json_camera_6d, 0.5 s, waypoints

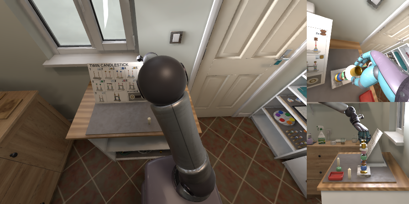R 42 -141 784, -2 63 78, 61 -61 51, 35, tips 15 22 124, 24 72 125, 6 72 125, -10 41 66, -21 40 59. Base. Head -4 52. Camera 753, 0 -62 -78
{"arm": {"position": [0.042, -0.141, 0.784], "rotation": [-0.796, -0.482, 0.367, 0.605, -0.612, 0.508], "gripper": 0.035, "thumb": [0.015, 0.022, 0.124], "index": [0.024, 0.072, 0.125], "middle": [0.006, 0.072, 0.125], "ring": [-0.010, 0.041, 0.066], "little": [-0.021, 0.040, 0.059]}, "base": [0.000, 0.000, 0.000], "head": [-0.071, 0.901]}

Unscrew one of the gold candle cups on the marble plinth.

{"arm": {"position": [0.041, -0.143, 0.784], "rotation": [0.265, -0.757, 0.598, 0.964, 0.209, -0.163], "gripper": 0.025, "thumb": [0.015, 0.023, 0.124], "index": [0.024, 0.064, 0.126], "middle": [0.006, 0.064, 0.125], "ring": [-0.010, 0.040, 0.066], "little": [-0.021, 0.039, 0.060]}, "base": [0.000, 0.000, 0.000], "head": [-0.071, 0.900]}
